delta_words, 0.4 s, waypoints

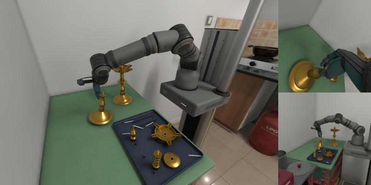R -191 321 539, -2 100 0, -39 -1 92, 11, tips 14 28 103, 18 49 104, 4 55 105. Base. Camera 467, 2 48 88, 100 -4 0

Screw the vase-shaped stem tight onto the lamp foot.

R right 2 down 4 away 2 cw 28 tipright 1 close 6t499503500i500497500m500496500 B500500500
